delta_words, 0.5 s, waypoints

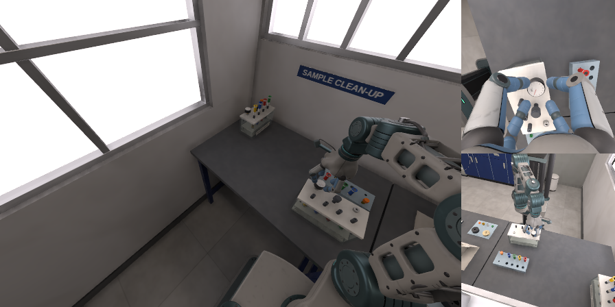R 373 532 318, 0 100 1, 99 0 -10, 50, tips 0 -34 157, 35 0 157, 0 35 157, -34 0 157. Base. Camera 733, 0 76 65, 100 0 0

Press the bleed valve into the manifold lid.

R right 123 up 1 near 12 tipaway 9 ccw 3 tipright 4 open 1t500500500i500500500m500500500r500500500 B500500500
